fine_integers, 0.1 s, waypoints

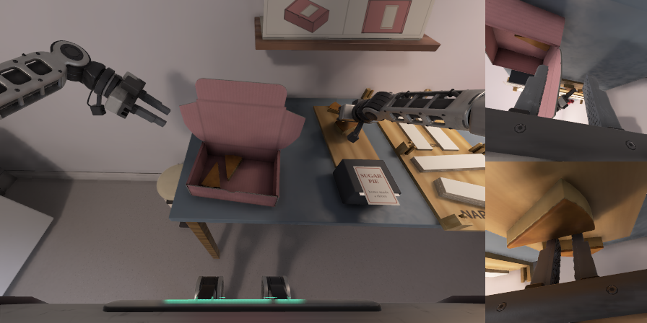R 660 -391 36, 66 -10 -75, 16 99 0, 15. L 524 224 160, 1 -70 -71, 100 2 0, 42. Base. Head 0 53. Camera 114 0 489, 60 0 -80, 0 -100 0
65984,-39140,3567,1921,24058,-712,1491,52368,22396,15963,17451,17784,-7176,4157,0,0,0,-16,9257

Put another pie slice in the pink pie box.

61635,-38433,3541,1958,24621,-671,1491,52377,22407,15904,17395,17865,-7175,4157,1,2,3,57,9242
